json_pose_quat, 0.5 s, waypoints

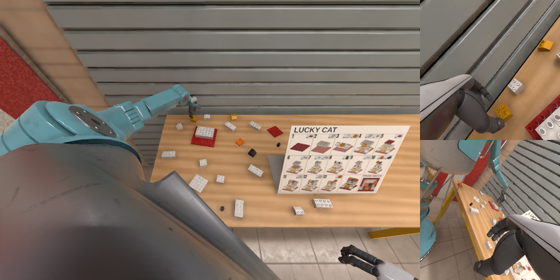R 343 -230 151, 3 17 -98, 17 97 17, 60, tips 15 10 125, 21 84 126, 4 85 125. L 501 589 62, 0 0 -100, -84 -54 0, 30, tips 15 -16 125, 15 -77 126, 6 -44 75. Base. Head 45 52. Camera 101 53 660, 43 43 -79, 71 -71 0
{"right": {"position": [0.343, -0.230, 0.151], "rotation": [0.009, 0.086, 0.992, 0.087], "gripper": 0.060, "thumb": [0.015, 0.010, 0.125], "index": [0.021, 0.084, 0.126], "middle": [0.004, 0.085, 0.125]}, "left": {"position": [0.501, 0.589, 0.062], "rotation": [0.000, -0.877, 0.480, 0.002], "gripper": 0.030, "thumb": [0.015, -0.016, 0.125], "index": [0.015, -0.077, 0.126], "middle": [0.006, -0.044, 0.075]}, "base": [0.000, 0.000, 0.000], "head": [0.786, 0.908]}

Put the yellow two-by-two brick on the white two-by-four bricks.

{"right": {"position": [0.343, -0.229, 0.152], "thumb": [0.015, 0.009, 0.125]}, "left": {"position": [0.502, 0.589, 0.022], "rotation": [-0.001, -0.872, 0.490, -0.002], "gripper": 0.029, "thumb": [0.016, -0.016, 0.124], "index": [0.015, -0.078, 0.126]}}
